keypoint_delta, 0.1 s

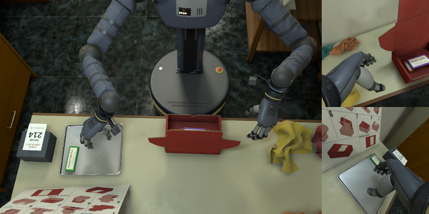R -316 1122 383, 6 99 -13, -93 1 -38, 58, tips 15 10 124, 21 83 126, 4 83 126, -12 84 122, -27 86 109. L 260 1098 431, -37 93 3, 1 -3 100, 80, tips 15 1 124, 21 -94 125, 4 -94 126, -13 -94 122, -27 -92 108. Base. Camera 1218, -6 90 42, 100 7 0

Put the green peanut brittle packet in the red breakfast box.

R455504482500501486483500511t500499500i500500500m500500500r500500500l500500500 L500500500500500495500500504t500500500i500500500m500500500r500500500l499497498 B500500500
